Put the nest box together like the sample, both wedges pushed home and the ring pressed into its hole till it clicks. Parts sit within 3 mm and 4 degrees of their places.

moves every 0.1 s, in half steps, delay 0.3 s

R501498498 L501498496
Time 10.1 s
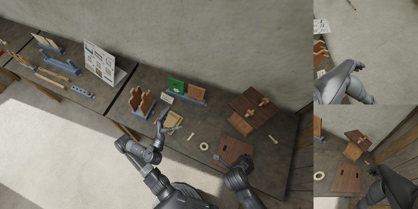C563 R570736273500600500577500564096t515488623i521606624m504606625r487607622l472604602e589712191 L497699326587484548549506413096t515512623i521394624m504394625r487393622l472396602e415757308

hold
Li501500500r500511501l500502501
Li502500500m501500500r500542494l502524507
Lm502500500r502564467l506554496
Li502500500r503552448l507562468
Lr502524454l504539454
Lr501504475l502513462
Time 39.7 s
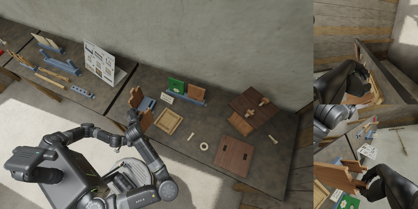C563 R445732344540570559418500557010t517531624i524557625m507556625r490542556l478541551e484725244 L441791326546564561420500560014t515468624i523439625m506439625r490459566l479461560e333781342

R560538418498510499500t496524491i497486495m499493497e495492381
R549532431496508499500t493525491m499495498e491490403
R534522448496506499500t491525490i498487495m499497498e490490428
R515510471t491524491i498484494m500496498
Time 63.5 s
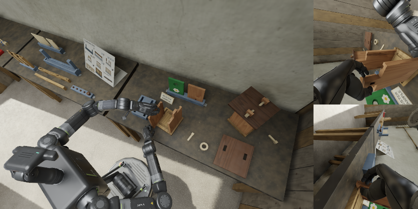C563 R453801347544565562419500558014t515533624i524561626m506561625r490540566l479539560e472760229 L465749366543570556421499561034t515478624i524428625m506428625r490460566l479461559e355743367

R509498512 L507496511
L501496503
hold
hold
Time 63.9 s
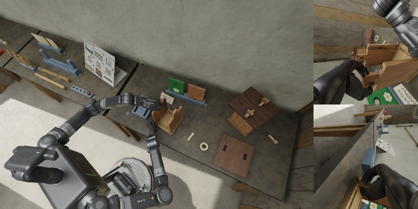C563 R459801354545565562419500558014t515533624i524561626m506561625r490540566l479539560e474757236 L470749373543570556421499561034t515478624i524428625m506428625r490460566l479461559e359741367

hold
R484494479t500497500i500502500m500502500 L491478490t500504500i500497500m500496500
R470486459500502500500t500492500i500508500m500508500 L483456481498500499500
R469476440501508504500t500487500i500513500m500513500 L476434478494494498500i500497500
R482468432498514510500t500488500i500512500 L474430484490488498500
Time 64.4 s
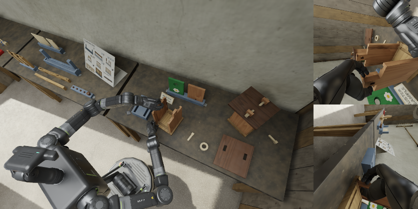C563 R459801354545564562419500558014t515532624i524561626m506562625r490540566l479539560e474756236 L470748373544570557421499561034t515478624i524428625m506428625r490460566l479461559e359740367

R508464437498522516500m500507500 L477442500484478498500
R529462451499528521500t500497500 L483460517479472499500
R542462460497532525500 L488474527475468499500
R546462461497532526500 L489476530475468499500
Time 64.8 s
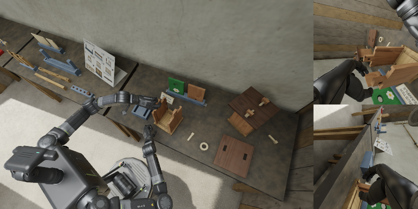C563 R454797342545567559423497563039t515520624i524574626m506574625r490540566l479539560e473760227 L466737369542572555418503557041t515481624i524425625m506425625r490460566l479461559e359737368

R546460461497532525500 L488480527475468497500
R544460461497532525500 L487484525477470498500
R544460461497532525500 L486492527475468497500
R546460461497532525500 L485500529475468497500
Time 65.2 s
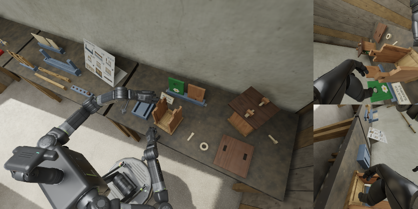C563 R463790333545575548439486578042t515518625i524575626m506575625r490540566l479539560e473759217 L463732375531581550408511538041t515481624i524425625m506425625r490460566l479461559e360734368

R548464462497532525500 L485512529475468497500
R553464466497532525500 L485520529477468498500
R562464470496532524500 L485528529477468498500
R571462475496532524500 L485532529475470497500
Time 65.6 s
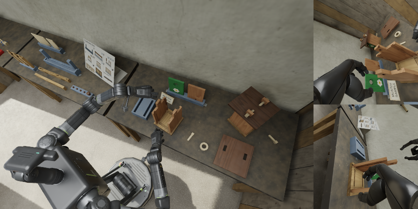C563 R472783325541583538460479589042t515518625i524575626m506575625r490540566l479539560e474756211 L461732379522588542403518515041t515481624i524425625m506425625r490460566l479461559e361733368

R582464479497532525500 L485538531475470497500
R589466484498532523500 L485544531475468497500
R600468490498532523500 L485546529477468498500
R608470497497530525500 L486546527477470498500
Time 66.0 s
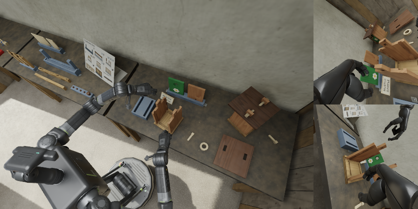C563 R484777319533590528484477596042t515518625i524575626m506576625r490540566l479539560e476751207 L458738385516594530402519491041t515481624i524425625m506425625r490460566l479461559e360736368

R610474502498528523500 L487536523481476499500
R609476506497526520500 L489528517485482499500
R587482506499522515500 L493512508
R564486506498516510500 L495504502498496499500
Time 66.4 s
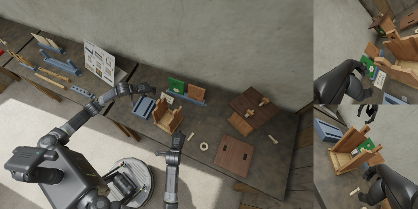C563 R502772317524595521506477597042t515518625i524575626m506576625r490540566l479539560e479747208 L456746389512597519406518471041t515481624i524425625m506425625r490460566l479461559e359741367

R533492503501510504500
R511494500499504502500
hold
hold
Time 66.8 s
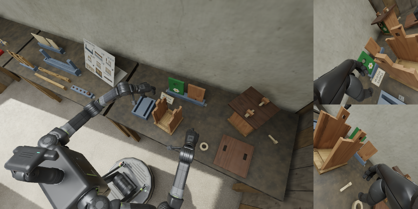C563 R521769318515598517523480595042t515518625i524575626m506576625r490540566l479539560e481745216 L455750391511598514409516462041t515481624i524425625m506425625r490460566l479461559e358743366

hold
B502498502
B509493506
B519485513
B529477521
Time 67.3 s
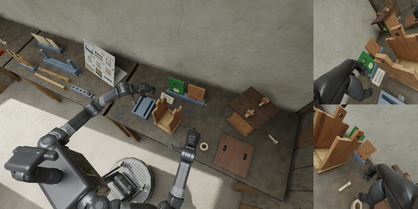C563 R521769318514598517524480595042t515518625i524575626m506576625r490540566l479539560e481744217 L455750391511598514409516462041t515481624i524425625m506425625r490460566l479461559e358743366

L510504502 B538471527
B546466532
B551462535
B554460538
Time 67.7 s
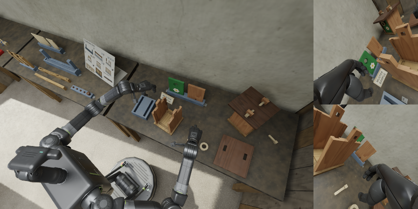C563 R526768325514597517521480596042t515518625i524575626m506576625r490540566l479539560e491744223 L457749396511598515410516459041t515481624i524425625m506425625r490460566l479461559e363742367

B555459539
B553460538
B549463535
B545466532
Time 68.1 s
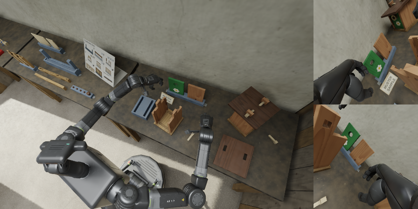C563 R545769346512598518512480597042t515518625i524575626m506576625r490540566l479539560e518744241 L470750410509598515415516450041t515481624i524425625m506425625r490460566l479461559e377743372

B537472526
B529478521
B518486513
B508494506
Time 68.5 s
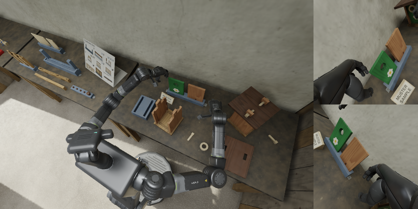C563 R561769370510598519502480598042t515518625i524575626m506576625r490540566l479539560e545744262 L479750425507598516420516442041t515481624i524425625m506425625r490460566l479461559e390743378

hold
hold
hold
hold
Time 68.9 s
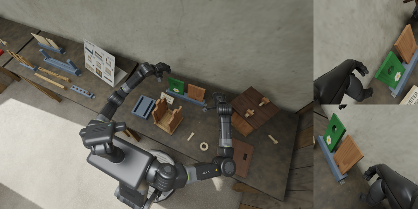C563 R567769380509598519498481598042t515518625i524575626m506576625r490540566l479539560e555744271 L483750432507598516423515438041t515481624i524425625m506425625r490460566l479461559e395743381

hold
hold
hold
hold
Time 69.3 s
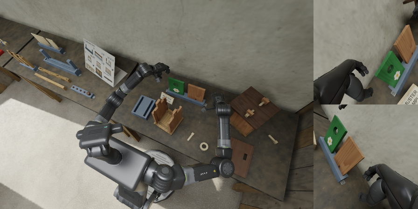C563 R565768379510598520497480598042t515518625i524575626m506576625r490540566l479539560e555744271 L481750431507598517423516438041t515481624i524425625m506425625r490460566l479461559e396743381

hold
hold
R497480509498506506500 L512498496496494499500
R494462521496514511500 L529498491491486497500
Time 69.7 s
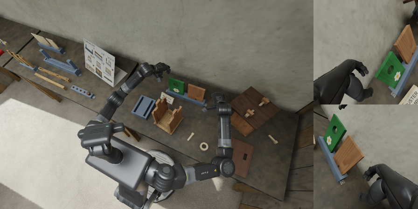C563 R566769380509598520497480598042t515518625i524575626m506576625r490540566l479539560e555744271 L482750432507598517423516438041t515481624i524425625m506425625r490460566l479461559e396743381

R487442536494524517500 L546500485483478494500
R480436544491530518500 L553504483479474492500
R465434555492532523500 L561506480478472490500
R452444561492532523500 L561510480478470490500
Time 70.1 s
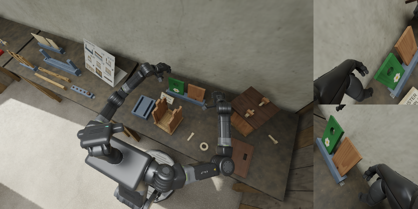C563 R565766381507598518502482598042t515518625i524575626m506576625r490540566l479539560e555743274 L485750431507599514425515435041t515481624i524425625m506425625r490460566l479461559e399742381

R433464567492532523500 L559514479479470492500
R417480570491530518500 L556516480479472492500
R407498568492524516500 L547516483483476494500
R407510562495518513500 L534512489488482493500e532482488
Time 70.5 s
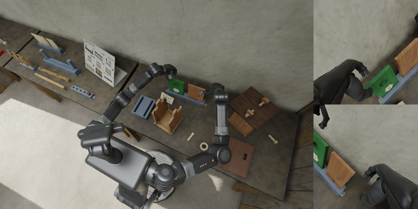C563 R560755391495599512524489596042t515518625i524575626m506576625r490540566l479539560e551738289 L497752427511599501439508421041t515481624i524425625m506425625r490460566l479461559e411740378

R420516550497514509500 L517506494e514486497
R441514534498510506500 L503500497e504492501
R466508517 L497498497500500500500e499496502
Le498490506
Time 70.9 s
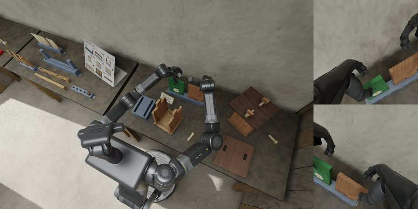C563 R543753405485598509541498591042t515518625i524575626m506576625r490540566l479539560e542736305 L507755424516598491454500411041t515481624i524425625m506425625r490460566l479461559e421737374

hold
hold
hold
hold
